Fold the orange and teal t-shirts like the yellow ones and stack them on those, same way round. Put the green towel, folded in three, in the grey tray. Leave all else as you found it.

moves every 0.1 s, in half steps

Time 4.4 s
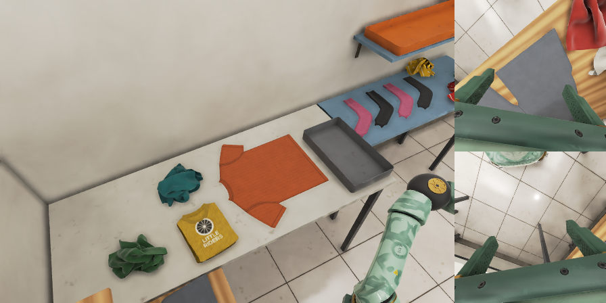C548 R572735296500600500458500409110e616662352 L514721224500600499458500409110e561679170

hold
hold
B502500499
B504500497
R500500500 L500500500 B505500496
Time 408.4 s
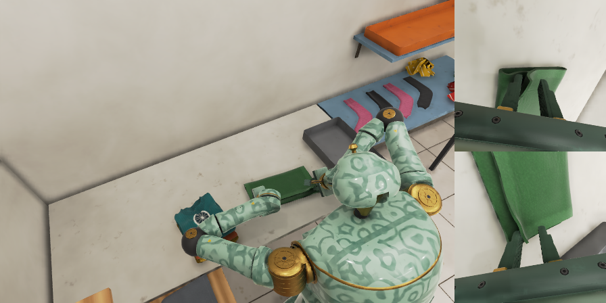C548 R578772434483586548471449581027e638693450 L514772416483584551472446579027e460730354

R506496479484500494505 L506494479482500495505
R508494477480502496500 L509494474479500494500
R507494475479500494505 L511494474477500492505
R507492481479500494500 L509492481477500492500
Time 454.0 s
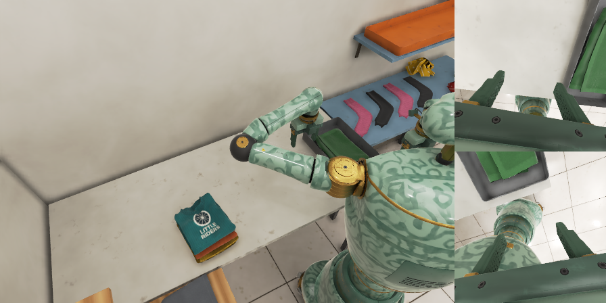C548 R656720426499600500594501534080e728667434 L562720450500600499594500534079e503681412

hold
hold
hold
hold
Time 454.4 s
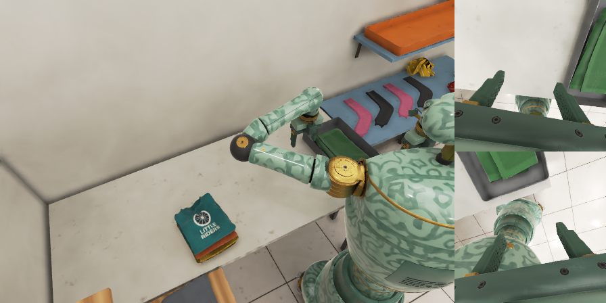C548 R656720426499600500594501534080e728667434 L562720450500600499594500534079e503681412

hold
hold
hold
hold
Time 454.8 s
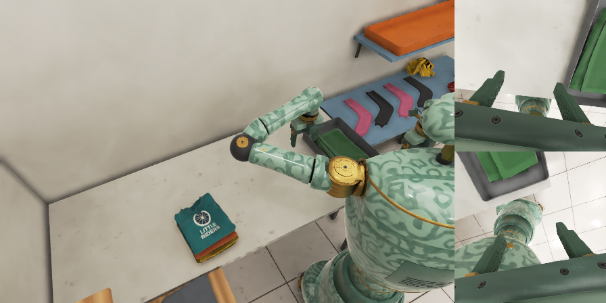C548 R656720426499600500594501534080e728667434 L562720450500600499594500534079e503681412

done
